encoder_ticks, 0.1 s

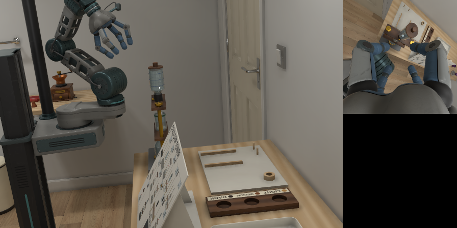R joints 16 23 -66 110 27 109 52, 276 -84 488, 47 -18 -87, -40 -92 -2, 76, tips 0 -48 157, 47 0 158, 0 47 158, -47 0 157. Torso joints 578. Base. Camera 177 -1686 692, 16 94 -29, 98 -20 -8
2226,2307,1300,3298,2358,3287,2637,76,0,-48,157,47,0,158,0,47,158,-47,0,157,578,0,0,2048

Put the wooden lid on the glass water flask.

done
